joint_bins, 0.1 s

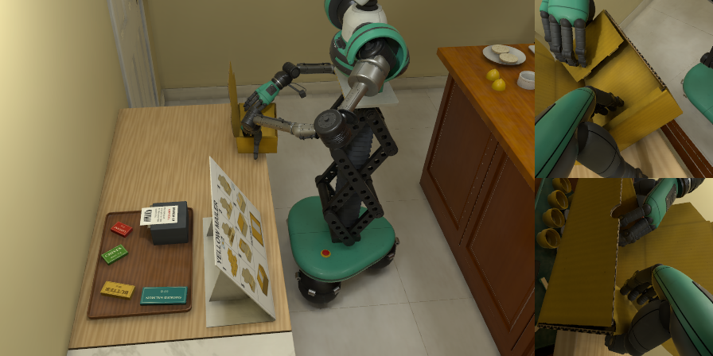R joints -21 8 -18 125 8 -45 -54, 391 -80 933, 59 -19 -79, 47 87 14, 57, tips 15 11 125, 20 84 126, 4 83 125, -13 83 122, -27 85 109. L joints 52 49 -77 95 93 -56 -61, 401 121 901, 2 6 -100, 8 100 6, 96, tips 15 12 123, 21 -104 125, 4 -107 125, -13 -107 121, -28 -104 102. Torso joints 396. Base. Camera 501 1681 2126, -7 -75 -66, -100 9 0

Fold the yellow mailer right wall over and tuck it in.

127 122 126 128 111 125 141 137 128 131 128 128 129 127 128 127 128 128 126 128 128 126 128 128 128 128 128 128 128 128 255 128 128 128 128 128 128 128 128 128 128 128 128 128 128 128 128 128 128 128
